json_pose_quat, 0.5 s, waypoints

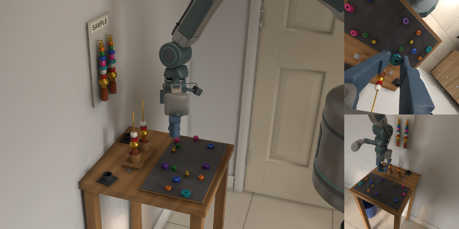R 571 163 940, -7 12 -99, -54 83 14, 27. Base. Camera -44 1178 1609, 47 -76 -45, -85 -53 1
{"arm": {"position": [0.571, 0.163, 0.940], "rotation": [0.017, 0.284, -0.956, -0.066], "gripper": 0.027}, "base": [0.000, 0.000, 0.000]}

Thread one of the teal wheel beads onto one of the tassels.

{"arm": {"position": [0.653, 0.194, 1.025], "rotation": [0.017, 0.285, -0.956, -0.064], "gripper": 0.022}}
